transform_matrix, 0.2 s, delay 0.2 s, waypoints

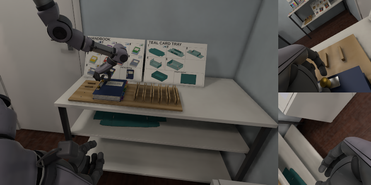R 273 -207 183, 37 90 -23, 26 -34 -91, 16, tips 15 31 124, 22 62 125, 5 62 125, -12 63 122, -31 63 109. L 310 448 54, 0 0 -100, 100 -7 0, 13, tips 16 -27 108, 23 -65 110, 5 -44 74, -11 -40 66, -27 -38 59. Base. Camera 297 -485 491, 23 85 -48, 97 -23 5
right matrix: 0.892 0.258 0.370 0.273 -0.276 -0.336 0.901 -0.207 0.357 -0.906 -0.229 0.183; gripper: 0.016; thumb: 0.015 0.031 0.124; index: 0.022 0.062 0.125; middle: 0.005 0.062 0.125; ring: -0.012 0.063 0.122; little: -0.031 0.063 0.109
left matrix: 0.070 0.998 -0.002 0.310 0.998 -0.070 -0.001 0.448 -0.001 -0.002 -1.000 0.054; gripper: 0.013; thumb: 0.016 -0.027 0.108; index: 0.023 -0.065 0.110; middle: 0.005 -0.044 0.074; ring: -0.011 -0.040 0.066; little: -0.027 -0.038 0.059
base: 0.000 0.000 0.000

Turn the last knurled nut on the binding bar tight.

right matrix: 0.891 0.262 0.371 0.273 -0.279 -0.329 0.902 -0.206 0.359 -0.907 -0.220 0.183; gripper: 0.017; thumb: 0.016 0.031 0.124; index: 0.022 0.063 0.125; middle: 0.005 0.062 0.126
left matrix: 0.071 0.997 -0.003 0.310 0.997 -0.071 -0.002 0.448 -0.002 -0.003 -1.000 0.054; gripper: 0.007; thumb: 0.016 -0.030 0.108; index: 0.023 -0.060 0.109; ring: -0.012 -0.040 0.065; little: -0.027 -0.037 0.058
